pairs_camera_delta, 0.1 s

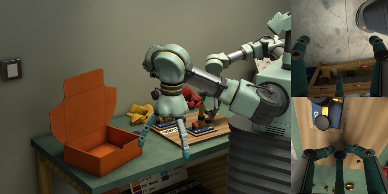R 317 73 2312, 0 94 33, -23 -32 92, 27, tips 0 -21 146, 19 11 146, -18 11 146. L 70 129 1364, 0 94 33, 53 -28 80, 142, tips 0 82 147, 71 -41 147, -71 -41 147. Base. Camera 913, 0 -94 -33

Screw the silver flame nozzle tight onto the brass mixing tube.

R: position x=-4 y=-55 z=-26 rotation rx=+0.0 ry=-12.2 rz=-4.4 grip=-15 thumb thumb_x=+0 thumb_y=+9 thumb_z=-4 index index_x=-11 index_y=-6 index_z=-5 middle middle_x=+12 middle_y=-8 middle_z=-6 | L: position x=+0 y=+0 z=+0 rotation rx=+0.1 ry=+0.0 rz=+0.0 | base forward=+0 left=+0 turn_left=+0.0
